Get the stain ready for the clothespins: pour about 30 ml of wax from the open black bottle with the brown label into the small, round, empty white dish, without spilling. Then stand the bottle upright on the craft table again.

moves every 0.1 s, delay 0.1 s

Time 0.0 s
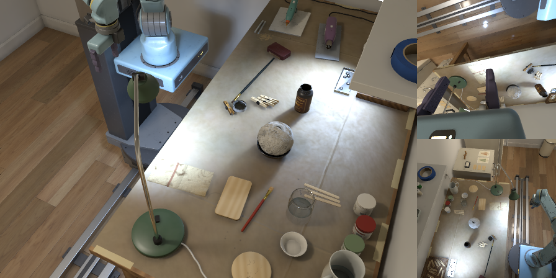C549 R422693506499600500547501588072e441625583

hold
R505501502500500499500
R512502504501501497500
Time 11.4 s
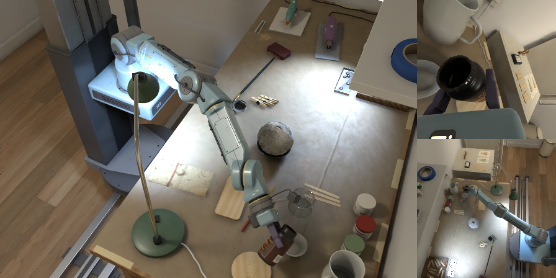C549 R540740369539534415466419452055e487709486

R500500501
hold
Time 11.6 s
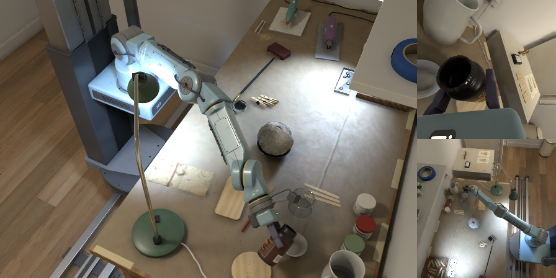C549 R540740369539534415466419452055e487709486

hold
hold
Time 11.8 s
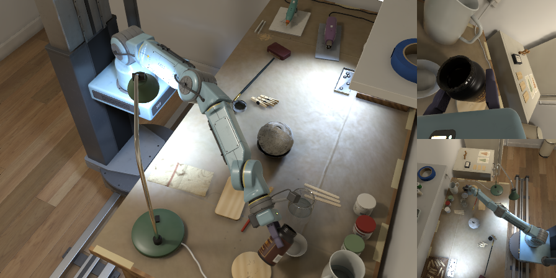C549 R540740369539534415466419452055e487708486

hold
hold
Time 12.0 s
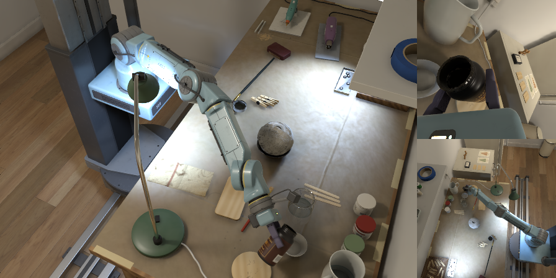C549 R540740369539534415466419452055e487708486

hold
hold
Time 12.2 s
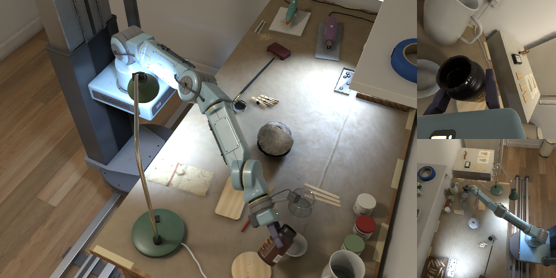C549 R540740369539534415466419452055e487708486

hold
hold
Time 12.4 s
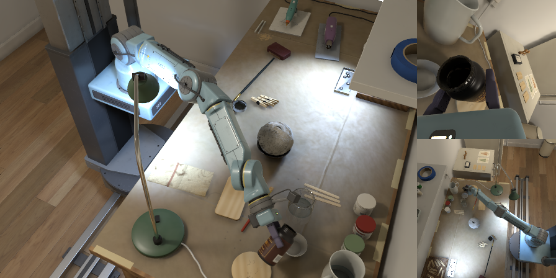C549 R540740369539534415466419452055e487708486

hold
hold
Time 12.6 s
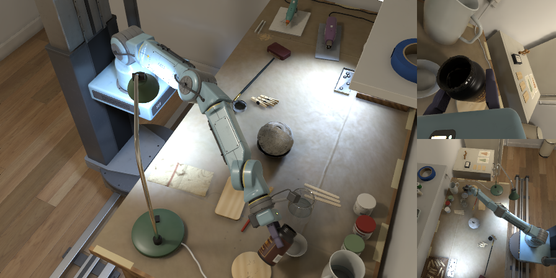C549 R540740369539534415466419452055e487708486

R501500500498500502500
R503501501496500504500
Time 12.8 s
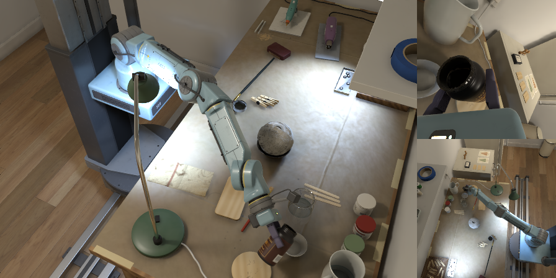C549 R540740369539534414466419452055e487708486

R509503504493500507500
R513504506491500509500
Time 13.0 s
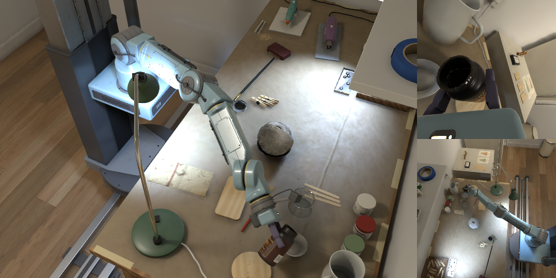C549 R541740369538533413470416455055e488709486

R515504507491500510500
R512502507491500511500
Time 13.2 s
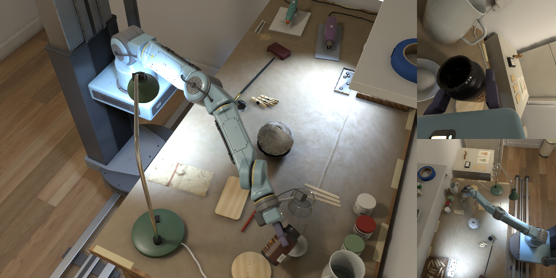C549 R545741371535529411476411461055e491713488

R508501505492500509500
R503499502494500506500
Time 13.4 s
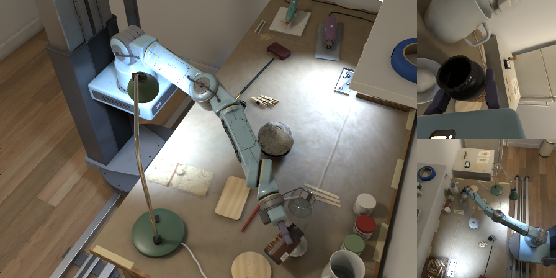C549 R547742372533527409484407467055e495719491

R501498501495500505500
R501498501496500504500
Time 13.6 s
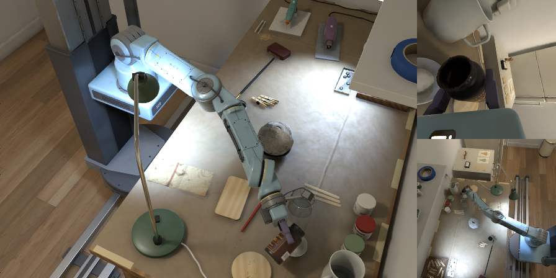C549 R547741372532524408488405471055e496721492

R501500501497500504500
R500500501497500504500
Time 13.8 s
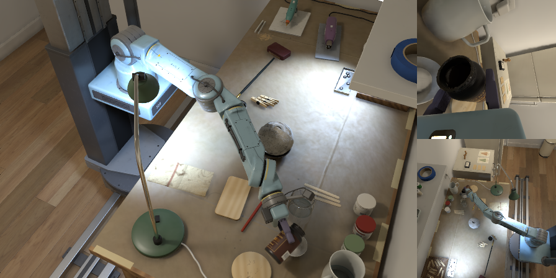C549 R548741372531523408491404473055e497722493

R501499501496500504500
R501499501496500504500
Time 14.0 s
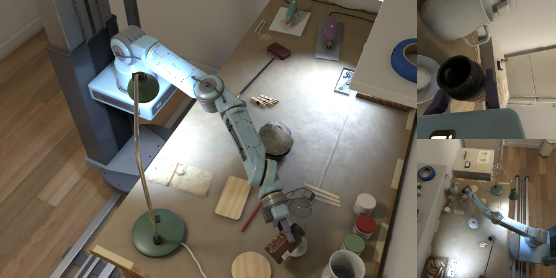C549 R548741373531522407494403476055e497723494

R501500501497500503500
R501499501497500503500
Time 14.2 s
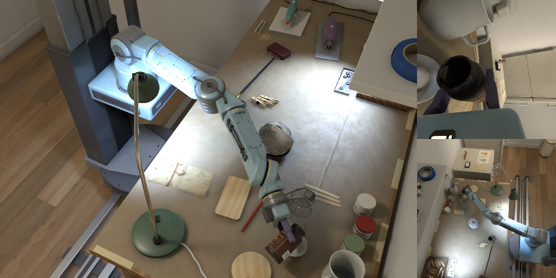C549 R548741373530520407497402478055e498725494

hold
hold
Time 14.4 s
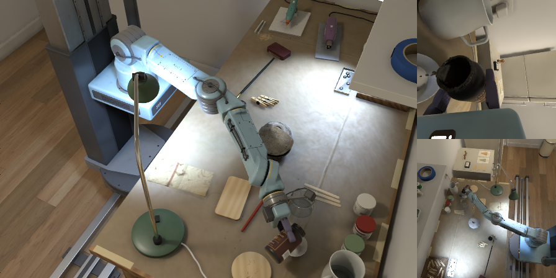C549 R549741373530519406499402480055e498726495

hold
hold
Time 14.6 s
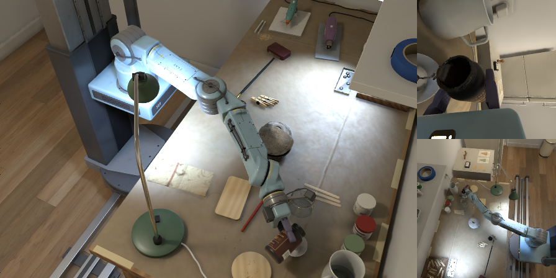C549 R549741373530519406499402480055e498726495

hold
hold
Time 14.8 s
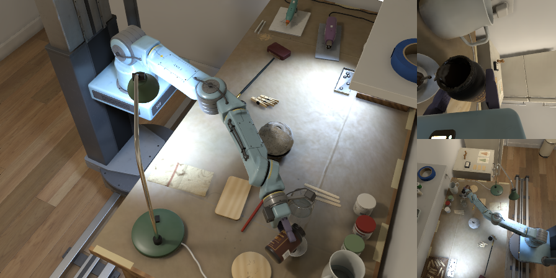C549 R549741373530519406499402480055e498726495

hold
hold
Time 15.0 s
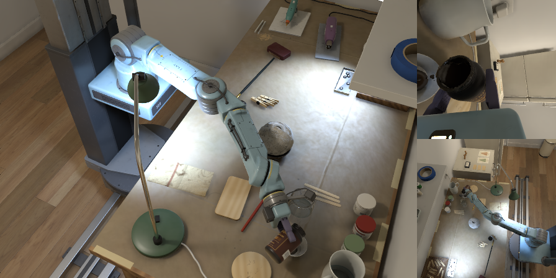C549 R549741373530519406499402480055e498726495

hold
hold
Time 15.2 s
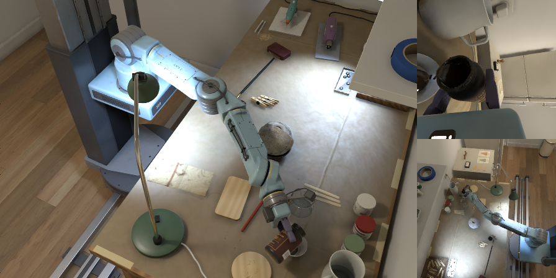C549 R549741373530519406499402480055e498726495

hold
hold
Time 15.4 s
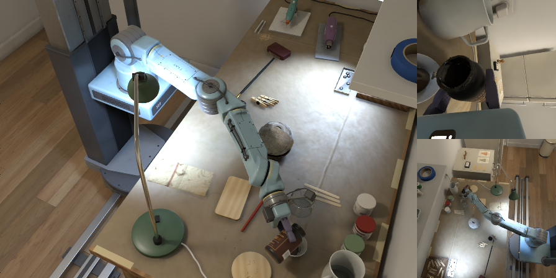C549 R549741373530519406499402480055e498726495

hold
hold
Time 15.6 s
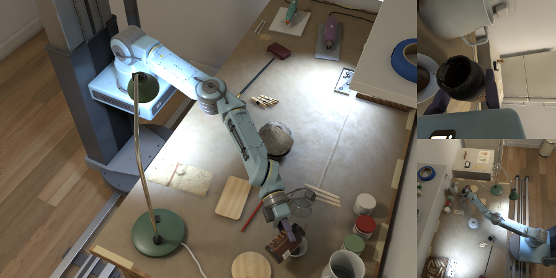C549 R549741373530519406499402480055e498726495

hold
hold
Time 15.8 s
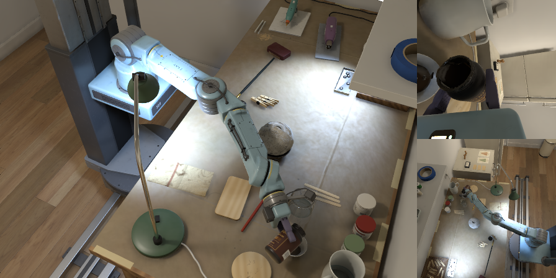C549 R549741373530519406499402480055e498726495

hold
hold
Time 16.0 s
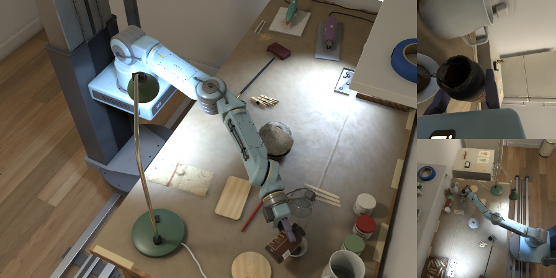C549 R549741373530519406499402480055e498726495

hold
hold
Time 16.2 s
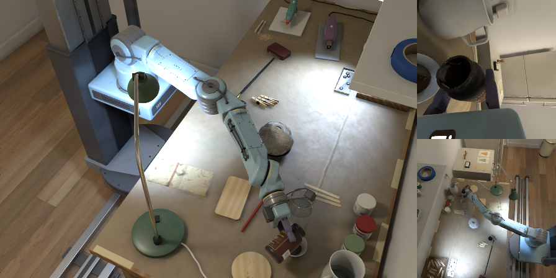C549 R549741373530519406499402480055e498726495

hold
hold
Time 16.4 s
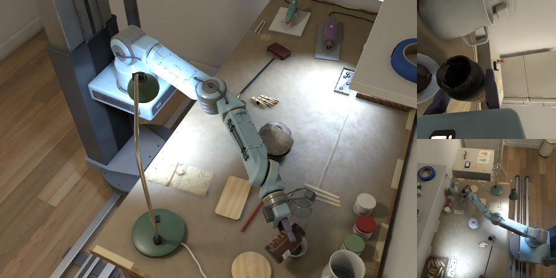C549 R549741373530519406499402480055e498726495

hold
R500499501499500501500
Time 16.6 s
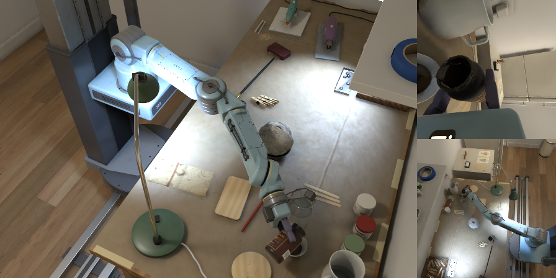C549 R549741373530519406499402480055e498726495

R500499501498500502500
R501499501497500503500
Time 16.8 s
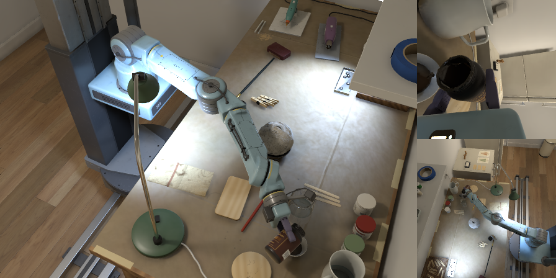C549 R549741373529518406500402481055e499726495

R501499501
R501499501499500501500
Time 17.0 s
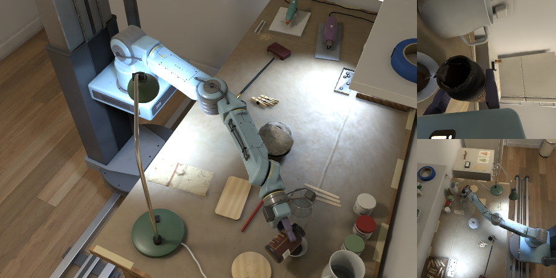C549 R549741373529517406502402483055e499727495

hold
hold
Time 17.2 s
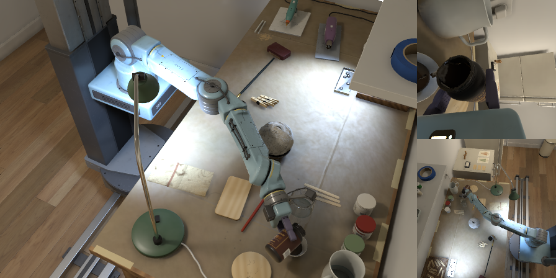C549 R549741374529517406503401483055e499727496

hold
hold
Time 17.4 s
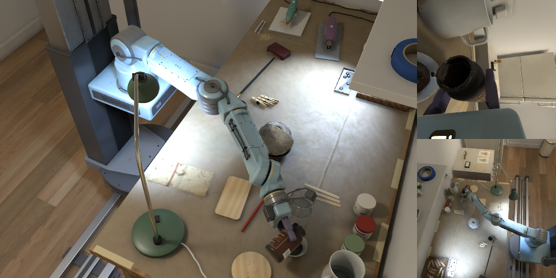C549 R549741374529517406503401483055e499727496

hold
hold
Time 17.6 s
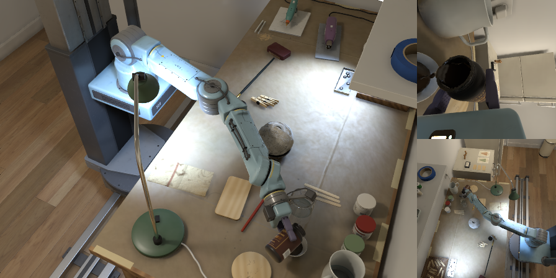C549 R549741374529517406503401483055e499727495

hold
hold
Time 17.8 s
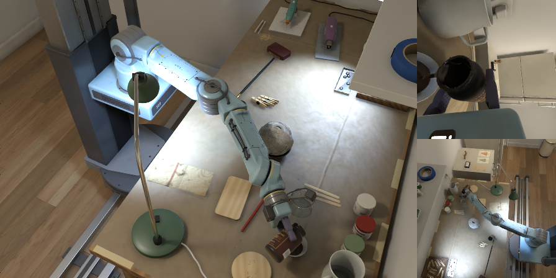C549 R549741374529517406503401483055e499727495

hold
hold
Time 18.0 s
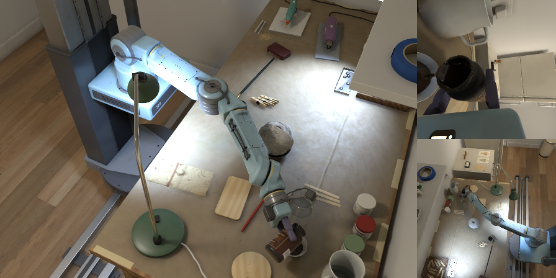C549 R549741374529517406503401483055e499727495

hold
hold
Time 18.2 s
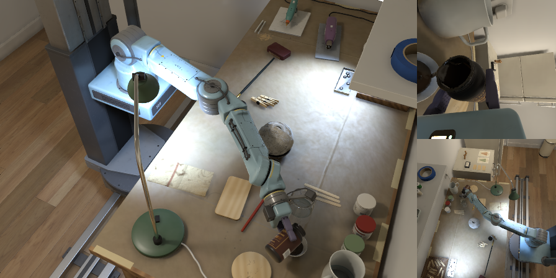C549 R549741374529517406503401483055e499727495

hold
hold
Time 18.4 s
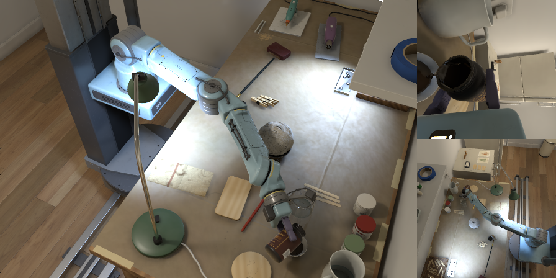C549 R549741374529517406503401483055e499727495

hold
hold
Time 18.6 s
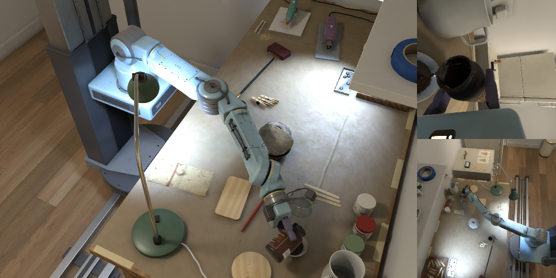C549 R549741374529517406503401483055e499727495

hold
hold
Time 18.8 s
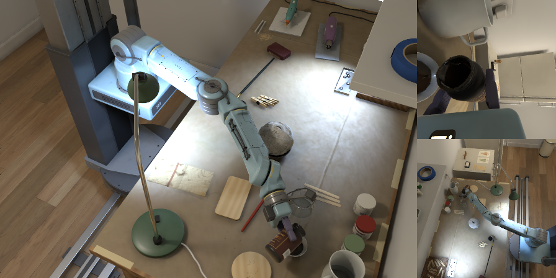C549 R549741374529517406503401483055e499727495

hold
hold
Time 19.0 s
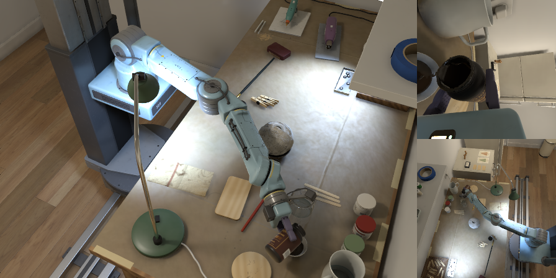C549 R549741374529517406503401483055e499727495

hold
hold
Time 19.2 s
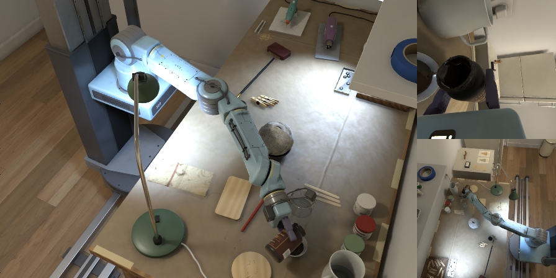C549 R549741374529517406503401483055e499727495

hold
hold
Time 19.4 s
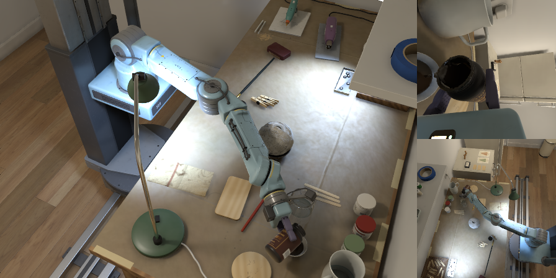C549 R549741374529517406503401483055e499727495

hold
hold
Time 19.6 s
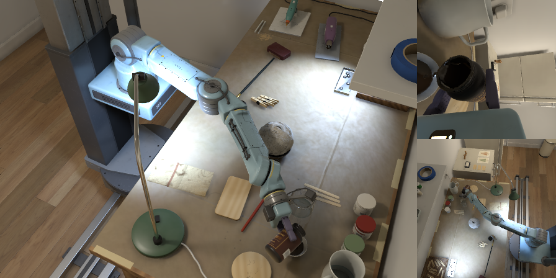C549 R549741374529517406503401483055e499727495

hold
hold
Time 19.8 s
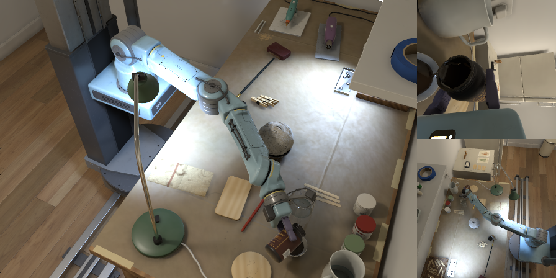C549 R549741374529517406503401483055e499727495

hold
hold
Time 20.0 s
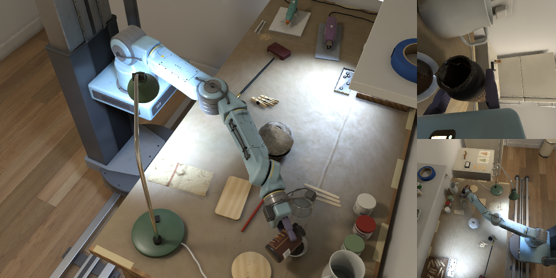C549 R549741374529517406503401483055e499727495

hold
hold
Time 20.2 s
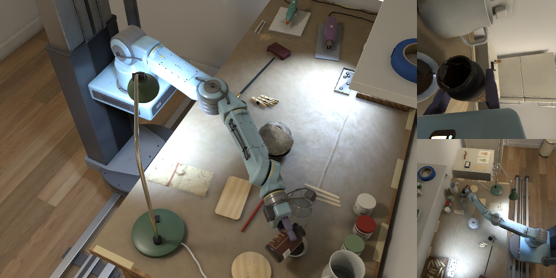C549 R549741374529517406503401483055e499727495

hold
hold
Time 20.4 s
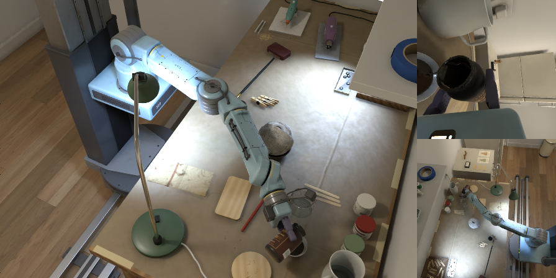C549 R549741374529517406503401483055e499727495

hold
hold
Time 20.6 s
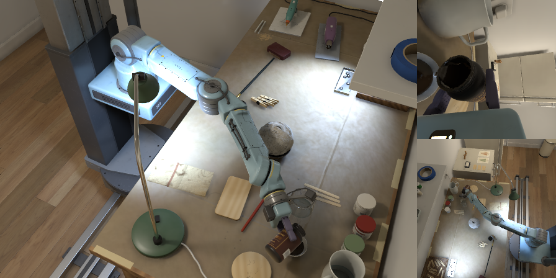C549 R549741374529517406503401483055e499727495

hold
hold
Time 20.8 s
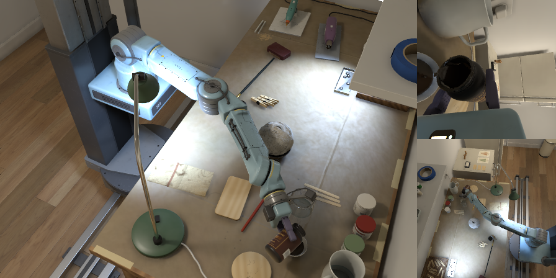C549 R549741374529517406503401483055e499727495

hold
hold
